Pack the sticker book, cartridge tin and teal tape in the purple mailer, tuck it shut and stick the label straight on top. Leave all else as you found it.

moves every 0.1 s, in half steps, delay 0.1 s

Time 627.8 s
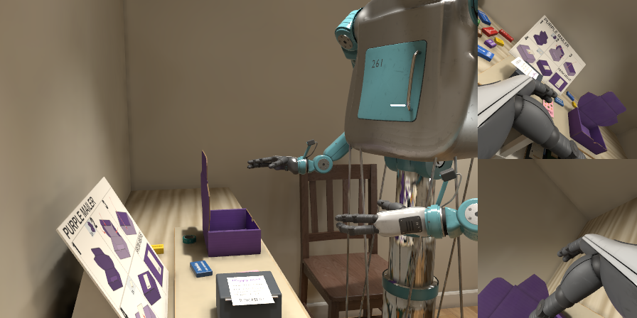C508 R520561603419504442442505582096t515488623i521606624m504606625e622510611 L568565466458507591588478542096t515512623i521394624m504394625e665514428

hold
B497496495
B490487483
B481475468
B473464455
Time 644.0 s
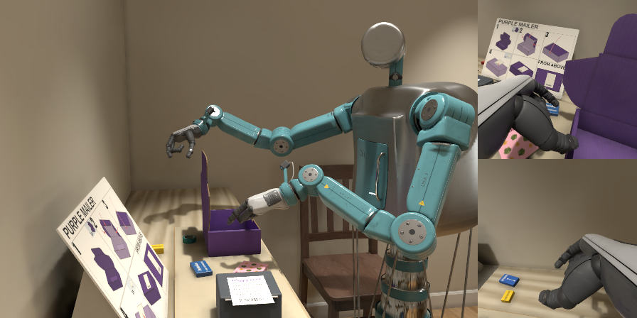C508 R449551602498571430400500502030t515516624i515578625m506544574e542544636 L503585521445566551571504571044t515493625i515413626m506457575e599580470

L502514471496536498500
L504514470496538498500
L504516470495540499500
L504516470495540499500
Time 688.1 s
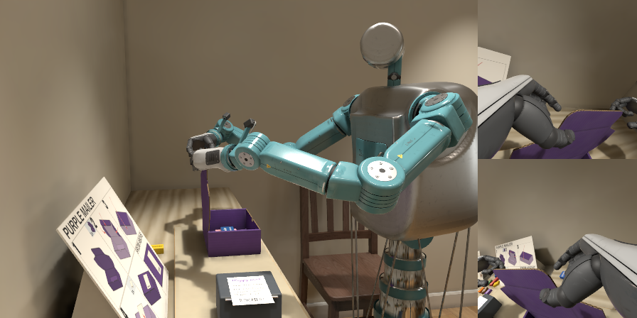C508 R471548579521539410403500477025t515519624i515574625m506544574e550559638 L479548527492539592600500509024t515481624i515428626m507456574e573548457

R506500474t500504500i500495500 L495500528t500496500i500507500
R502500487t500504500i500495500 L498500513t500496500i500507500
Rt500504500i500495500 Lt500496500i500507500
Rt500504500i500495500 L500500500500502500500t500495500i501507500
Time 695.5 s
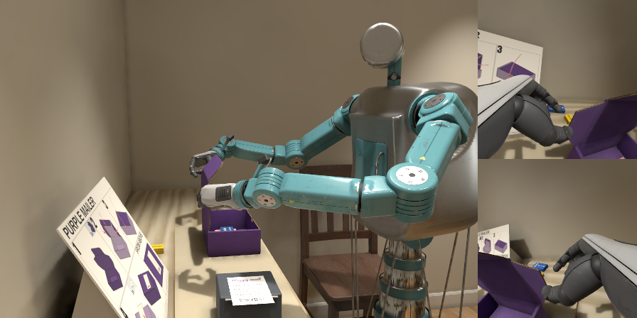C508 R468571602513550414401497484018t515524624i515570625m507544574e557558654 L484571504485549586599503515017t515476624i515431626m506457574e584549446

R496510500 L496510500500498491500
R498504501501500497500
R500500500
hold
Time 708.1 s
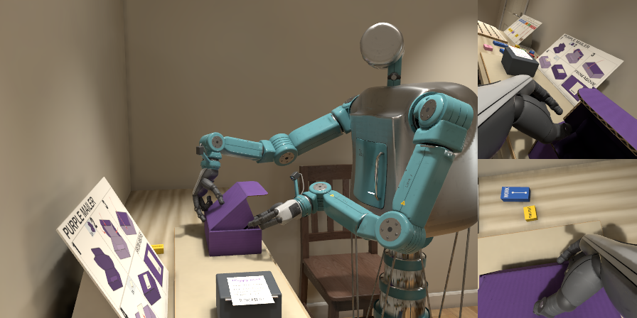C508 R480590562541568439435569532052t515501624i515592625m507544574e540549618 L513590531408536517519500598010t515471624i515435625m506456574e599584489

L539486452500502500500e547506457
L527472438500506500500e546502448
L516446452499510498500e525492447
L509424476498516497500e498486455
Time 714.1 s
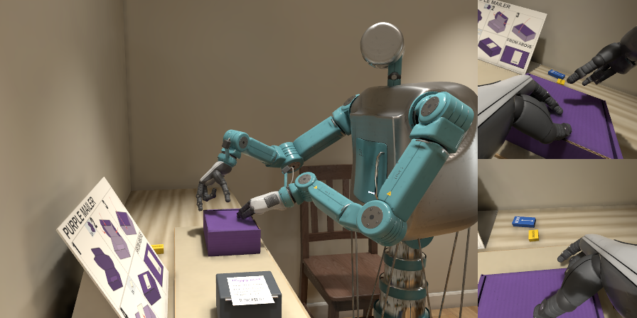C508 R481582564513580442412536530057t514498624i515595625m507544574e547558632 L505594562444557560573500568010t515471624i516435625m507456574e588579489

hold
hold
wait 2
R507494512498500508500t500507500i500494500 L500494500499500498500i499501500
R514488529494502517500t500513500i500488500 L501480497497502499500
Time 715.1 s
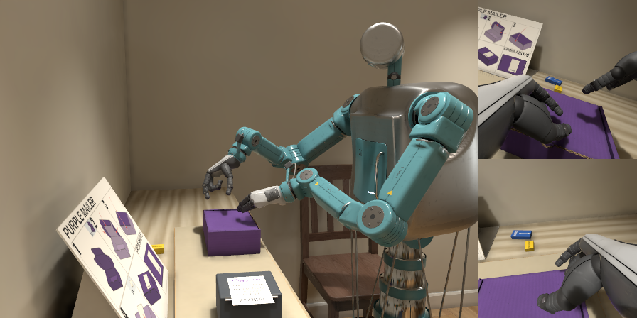C508 R485578573497577436407521530036t515512624i515581625m507544574e557563646 L505587560444556561577507564009t515471624i515437625m507456574e587577485

R534478556488504532500t500509500i500488500 L497476451480534534500e511468406
R523484535491502521500t500509500i500488500 L497476451481536536500e517466412
R510494517494500510500t501509500i501488500 L496478449481536536500e521464419
Rt500510500i500495500 L498480448480536534500
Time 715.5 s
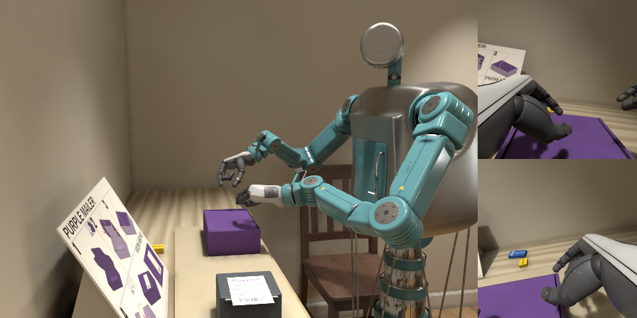C508 R492573585477568430405501532017t515523624i515567626m507544574e573566661 L505581550446551567584535541009t515471624i515436625m506456574e588571466

R498500501500500500500t500510500i500494500 L501480449480534534500
Rt500502499i500496499 L502482451481534536500
R500500500t501500500i500498500 L505486453482534533500
Rt500501500i500499500 L507490457483534531500
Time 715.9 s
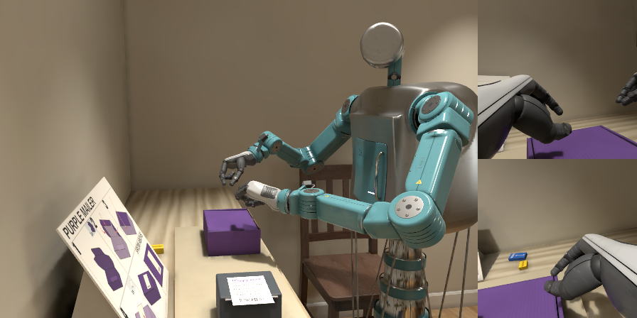C508 R492572586476567430405500532002t515533624i516558626m507544574e574566662 L505576540451548573579560513010t515471624i515436625m506456574e594566453

Rt500504499i500496499 L508494454481532532500e561560541
Rt500502500i500499500 L512498449479534532500e544554549
Ri500498500 L513494446480536534500
Rt500503499i500496499m500500499 L511492447480536534500
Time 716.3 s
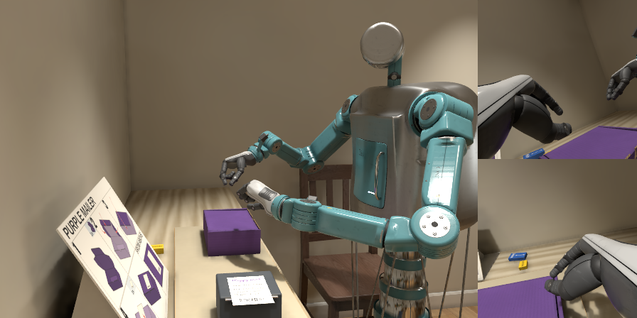C508 R492572586476567430405500532000t515535624i516555625m507544574e574565662 L507575530458548577562577486010t515471624i515436625m506456574e605575458

Rt500501500i500501500m499500500 L510488448481536536500
Ri500503500 L511488450481536536500
Rt500500501m500500501 L512488452481534536500
L510488453482534533500
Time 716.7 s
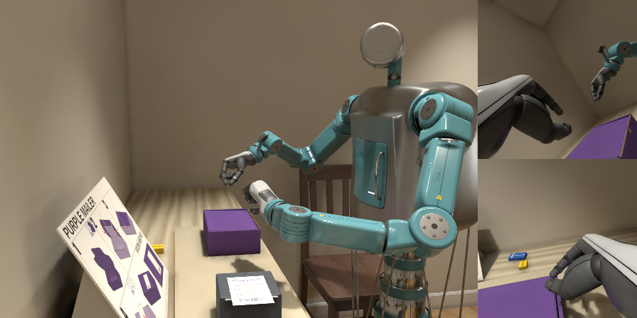C508 R492572586476567430405500532000t515536624i516556625m506544574e574566662 L509574518466550580534586462010t515471624i515436625m506456574e601574459

L508490461484528525500
L504492475491518517500
L503496489496510509500
L501498497498504504500
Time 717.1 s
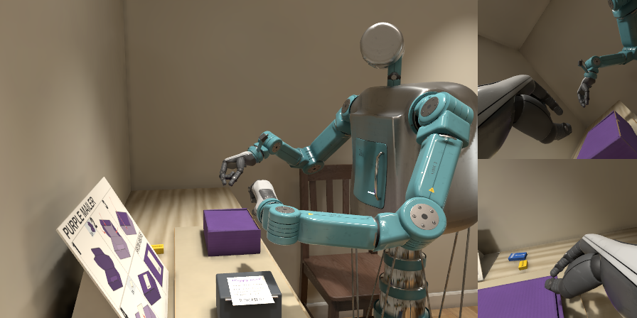C508 R492572586476567430405500532000t515536624i516558625m506544574e574566662 L511572510471552581509585449010t515471624i515436625m506456574e594569457

hold
hold
B500501500
B501506500
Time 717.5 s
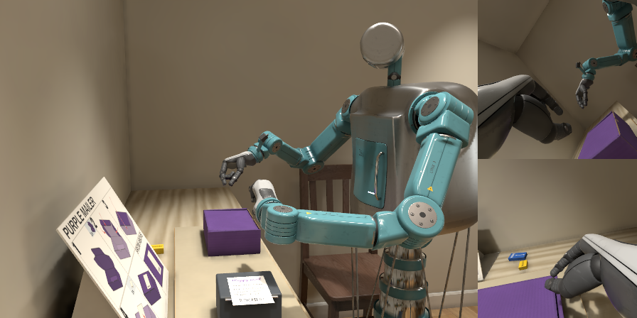C508 R492572586476567430405500532000t515536624i516558625m506544574e574566662 L512572510472552581507585448010t515471624i515436625m506456574e593568457

B503516500
B505526500
B507536500
B508544501
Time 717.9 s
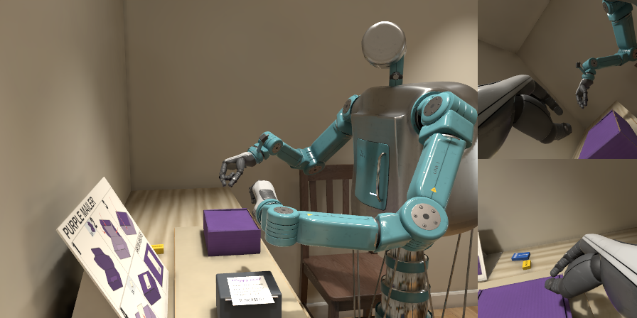C508 R492572580476567430405500532000t515536624i516558625m506544574e574566656 L511572504472552581507585447010t515471624i515436625m506456574e593568451

B509551501
B511556500
B512561500
B512564500
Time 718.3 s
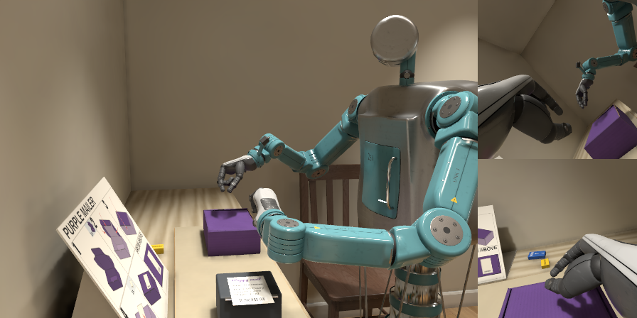C508 R491572557476567430405500532000t515536624i516558625m506544574e573566634 L511572482472552581507585448010t515471624i515436625m506456574e593568429

B512566500
B512567501
B512565501
B512562500
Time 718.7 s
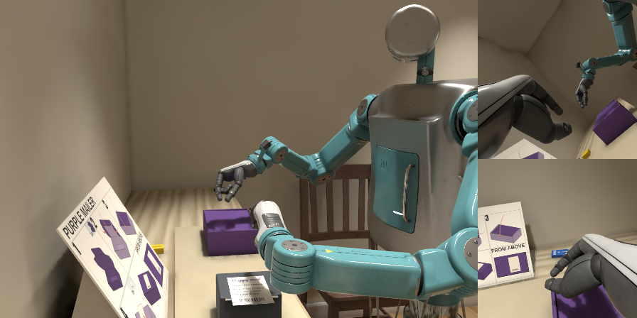C508 R490572524476567430405500532000t515536624i516558625m506544574e572566597 L510572448472552581507585448010t515471624i515436625m506456574e592568392

B511558500
B510552500
B508545501
B507537500
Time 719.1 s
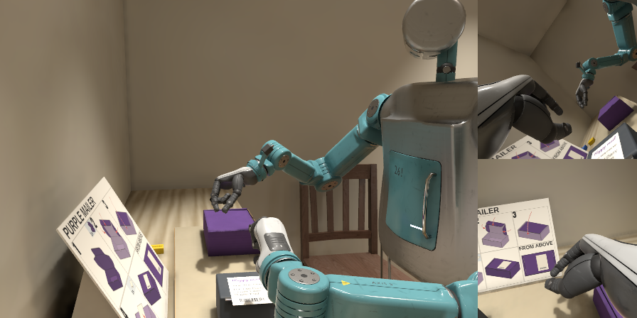C508 R490572499476567430405500532000t515536624i516558625m506544574e571566574 L509572423472552581507585448010t515471624i515436625m506456574e592568368

B505528500
B503519500
B502509500
hold
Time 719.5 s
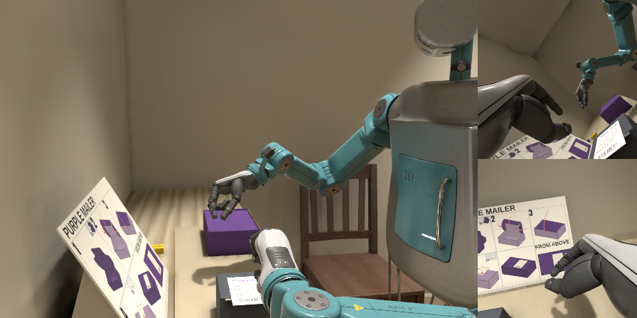C508 R490572487476567430405500532000t515536624i516558625m506544574e571566564 L509572412472552581507585448010t515471624i515436625m506456574e591568359

hold
hold
hold
hold
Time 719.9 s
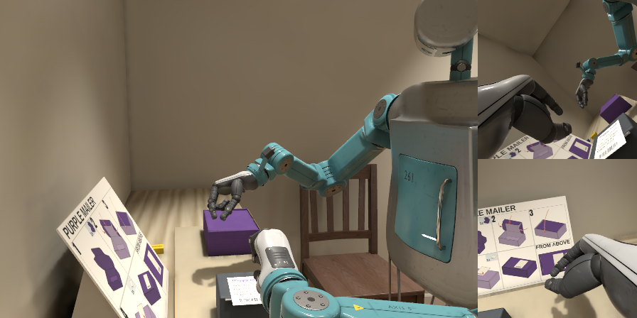C508 R489572488476567430405500532000t515536624i516558625m506544574e571566565 L509572412472552581507585448010t515471624i515436625m506456574e591568359

hold
L500520500
L500544500
L500572504500502500500
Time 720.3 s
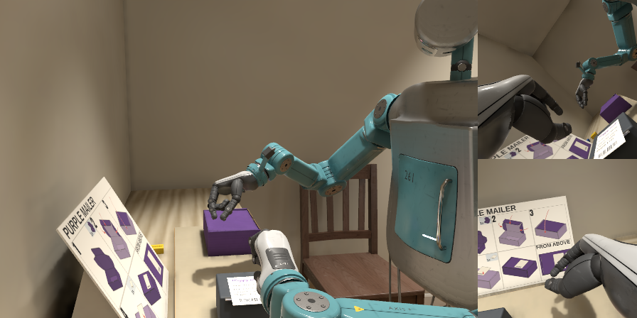C508 R489572488476567430405500532000t515536624i516558625m506544574e571566565 L509575412471552581507585448010t515471624i515436625m506456574e591569361

L498586508
L497582518
L496562530
L496536541
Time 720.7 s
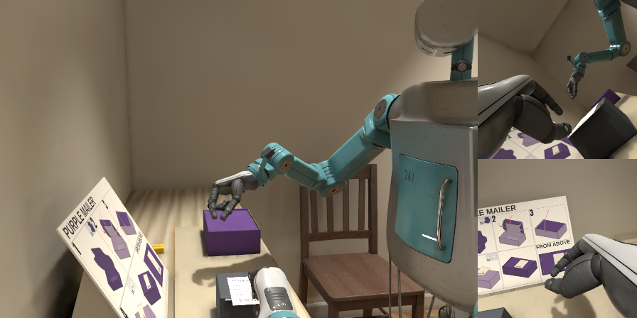C508 R489572488476567430405500532000t515536624i516558625m506544574e571566565 L509589414472552581507585448010t515471624i515436625m506456574e589571366

L493516548
L493506541
L495502528
L499500514
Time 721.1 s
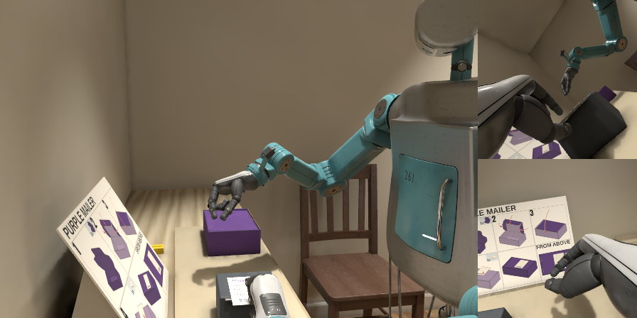C508 R489572488476567430405500532000t515536624i516558625m506544574e571566565 L508594423472552581507585448010t515471624i515436625m506456574e587573371

hold
L500500500
hold
Lt500497500i500501500
Lt500495500i500503501
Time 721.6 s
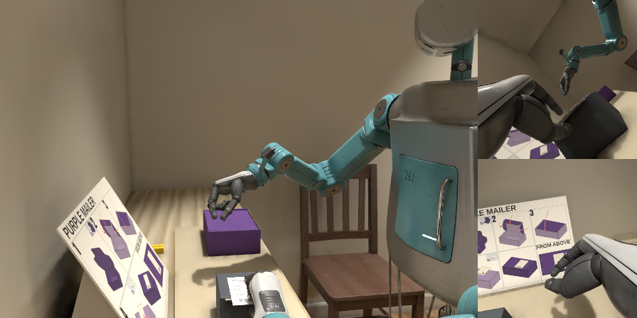C508 R489572488476567430405500532000t515536624i516558625m506544574e571566565 L508595425472552581507585448009t515470624i515436625m506456574e587573372

hold
Lt499495500i500504500
Lt500496500i501506500
Lt500496500i501506500
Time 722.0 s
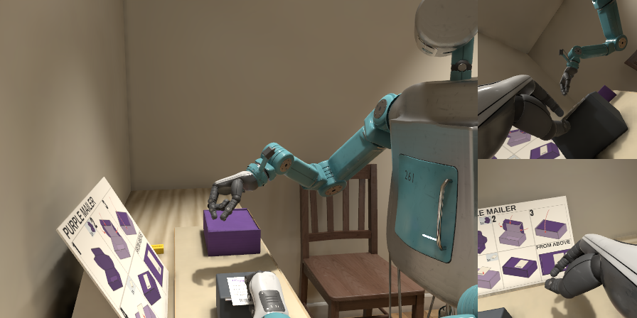C508 R489572488476567430405500532000t515536624i516558625m506544574e571566565 L508594425472552581507585448002t515465624i516440626m506456574e587573372

Lt500496500i501506500
Lt500496500i501506499
Li500502499
Lt500497498i500505498m500501499
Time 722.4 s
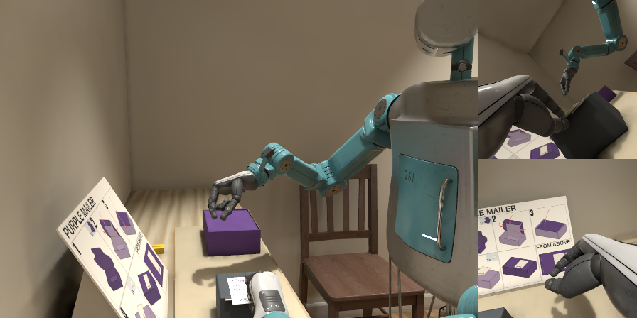C508 R489572488476567430405500532000t515536624i516558625m506544574e571566565 L508594425472552581507585448000t515462625i516445626m506456574e587573372

Li501505498m500501497
Lt500497499i501507499
Lm500500497
Lm500500497
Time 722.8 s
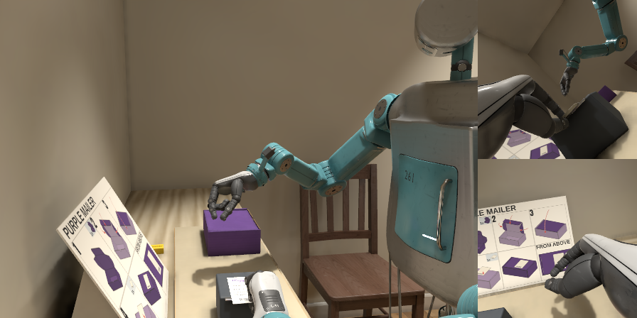C508 R489572488476567430405500532000t515536624i516558625m506544574e571566565 L508594425472552581507585448000t515461624i516445626m506457571e587573372

Lt500496499i501506498
L500500500
L500494500
L500482500
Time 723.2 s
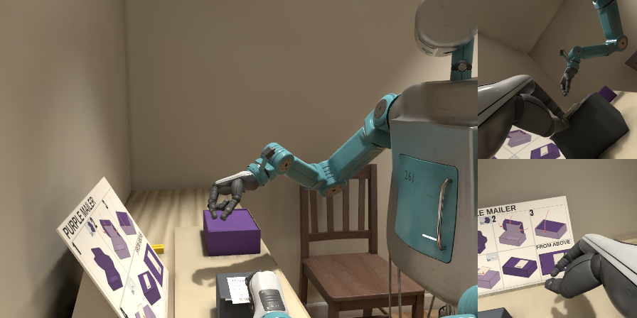C508 R489572488476567430405500532000t515536624i516558625m506544574e571566565 L508594425472552581507585448000t515461624i516446626m507457569e587573371

L502460499
L501436497
L501416495
L499410498500496500500e513490474
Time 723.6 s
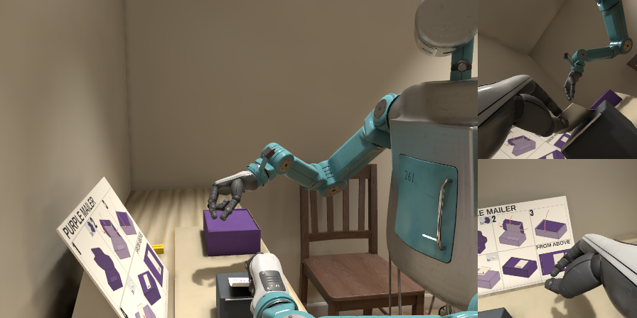C508 R489572488476567430405500532000t515536624i516558625m506544574e571566565 L508584424472552581507585447000t515460624i517448625m507457569e589572368

L498428508500484500500
L498450520500470500500
L500476532502458499500
L498492540503450501500
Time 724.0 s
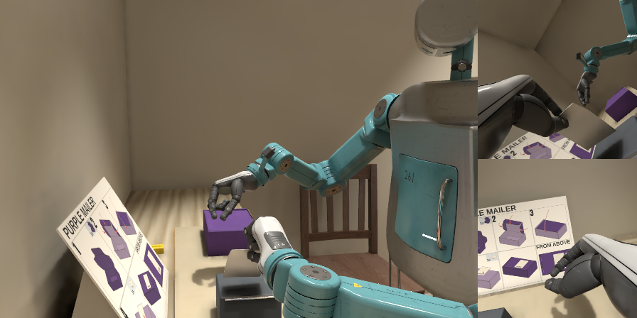C508 R489572488476567430405500532000t515536624i516558625m506544574e571565565 L507570428457553573518584449000t515460624i517448625m507457569e597573362

L495500544501446502500
L495496544501448502500
L500486544505460504500e479448443
L500492528504470502500e452424433
